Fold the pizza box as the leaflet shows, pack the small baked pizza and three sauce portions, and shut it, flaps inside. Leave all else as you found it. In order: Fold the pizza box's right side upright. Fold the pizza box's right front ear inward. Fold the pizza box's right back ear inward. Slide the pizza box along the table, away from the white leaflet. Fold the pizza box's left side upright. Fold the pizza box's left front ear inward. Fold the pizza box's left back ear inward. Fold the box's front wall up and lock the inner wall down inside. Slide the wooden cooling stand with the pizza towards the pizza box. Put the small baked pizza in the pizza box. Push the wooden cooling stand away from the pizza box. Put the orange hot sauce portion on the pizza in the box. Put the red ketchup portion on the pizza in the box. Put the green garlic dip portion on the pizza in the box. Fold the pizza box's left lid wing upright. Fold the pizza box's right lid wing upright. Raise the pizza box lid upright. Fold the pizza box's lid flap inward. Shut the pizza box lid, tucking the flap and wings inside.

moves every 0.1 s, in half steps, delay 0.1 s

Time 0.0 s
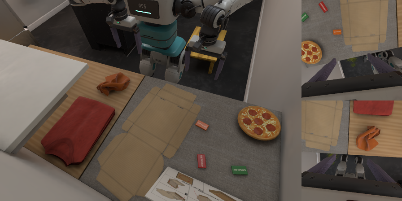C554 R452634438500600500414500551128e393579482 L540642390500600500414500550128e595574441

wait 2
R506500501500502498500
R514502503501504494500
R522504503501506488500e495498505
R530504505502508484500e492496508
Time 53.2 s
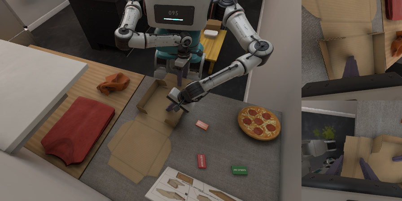C554 R524690422497598482449483416066e451611427 L499691375459588525425452545000e593618389

R491476483502500498500
R486474477506502496500
R484476473508500495500
R486486475
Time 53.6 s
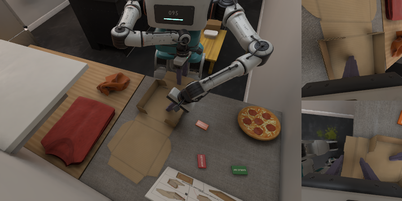C554 R523684421501599487448489415066e448609427 L499691375459588525425452545000e593618389

hold
hold
hold
R493502485496502502460
R493502485496502502460
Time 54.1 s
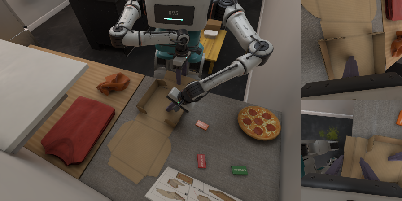C554 R522683420502599489449491415066e446608428 L499691375459588524425452545000e593618389

R493502485498502502460
hold
R493504487
R493504485496502502460
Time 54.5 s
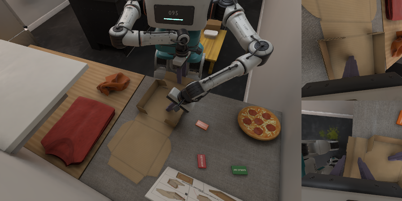C554 R522683420501599489449491415039e446608428 L499691375459588524425452545000e593618389

R493506489496500502472
R495504492498500500500
R496504494
hold
hold
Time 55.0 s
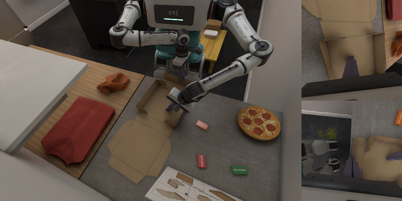C554 R522683419501599487448490415002e446608428 L499691375459588525425452545000e593618389

hold
R493486489504500498500
R489470483508500495500
R484464475508500495500
R479466468508500495500
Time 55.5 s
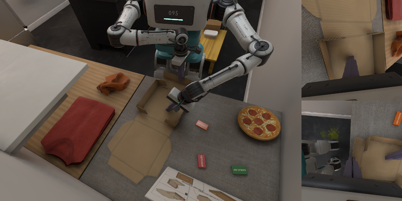C554 R521678417503600492449495414002e444607428 L499691375459588525425452545000e593618389

R475470460506500496500
R472478454504500498500e477484508
R470488450504500498500
R470498450502500498500
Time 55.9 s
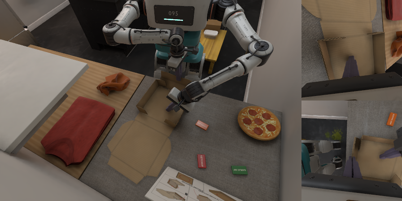C554 R517672411508600499449503414002e439605430 L499691375459588524425452545000e593618389

R479506466
L500538500500500498500
hold
hold
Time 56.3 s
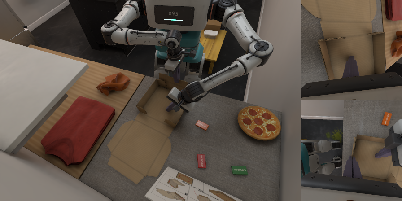C554 R514670406508600501449505414002e438605430 L499691375459588524425452545000e593619389

R496512498496500502540
R499510508494500502540
R494496523494500502540
R489480531494500502540
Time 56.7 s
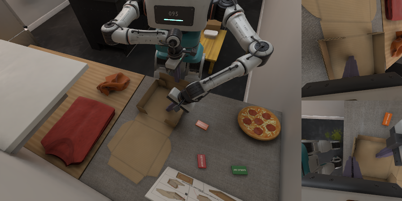C554 R515671408507600499449503414014e438605430 L499691375459588525425452545000e593619389

R494478521496498500535
hold
R498502496502500500500
hold
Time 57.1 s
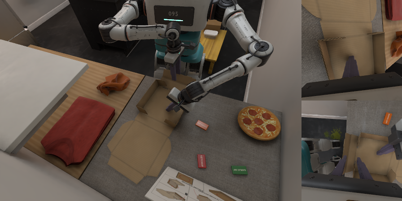C554 R514667413507600496449500414050e436602431 L499691375459588525425452545000e593619389

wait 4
R498504494
R497504492
hold
hold
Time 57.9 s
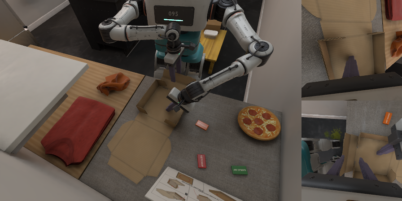C554 R513667412506600497449500414060e436602431 L499691375459588525425452545000e593619389

R503478514 L500510500498500498540
R513458533500500502500 L500482500498500496540
R530466550 L496448498498500496540e496466496
R550486564 L490422497494500495540e490450495
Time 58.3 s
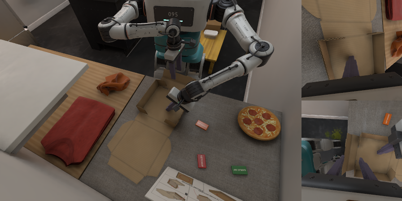C554 R514663415506600497449500414060e437600431 L499690375460588524424453545000e593618389

R556500568 L483440493489498485540e467446491
R551514562 L477466488482498477540
R534540541500500498500 L475476484480500476540
R518566519 L474478482480500474540
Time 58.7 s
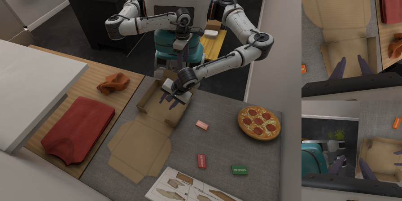C554 R526662430505600496449500414060e447597428 L495677373469594516420465548057e586606387

R504580504 L472482482480498474540
R498576496 L472482480480498476532
R498546496 L469490470482498479500
L465502461485500483500
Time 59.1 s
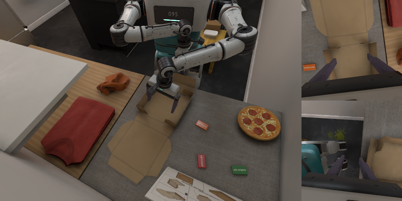C554 R528678432506600496449500414060e449605427 L489672369489599501415490551128e569598388

R500502500 L468516457491500491500
L474524458
L486528473
L493526493
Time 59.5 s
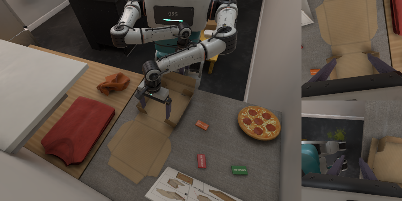C554 R528679432506600496449500414060e449606427 L482675360497600495414500551128e554600391

L498516500
L500508500
hold
hold
